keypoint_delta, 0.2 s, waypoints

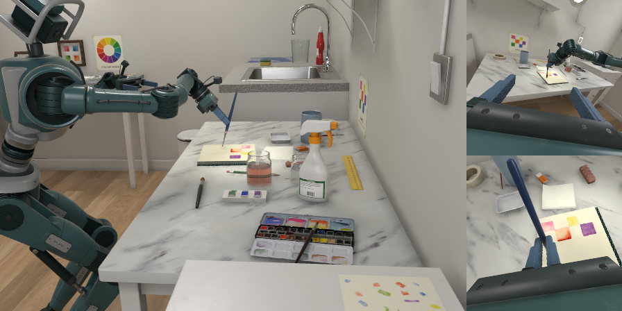R -39 395 1651, 64 77 -3, -4 -1 -100, 9. L -384 302 1929, 84 7 -53, -53 -1 -85, 110. Base. Camera 507, -1 31 95, 100 3 0

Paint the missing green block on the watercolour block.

R500503500498502491499502510 B500500500
